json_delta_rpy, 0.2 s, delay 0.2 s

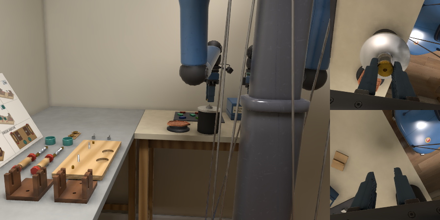R 390 -102 147, 0 0 -100, -90 43 0, 34. L 412 81 157, 0 0 -100, -100 -4 0, 27. Base. Camera -934 331 409, 97 -3 -22, -3 -100 3

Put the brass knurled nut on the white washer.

{"left": {"position": {"x": 0.1, "y": -0.1, "z": -7.5}, "grip": 0.00}}
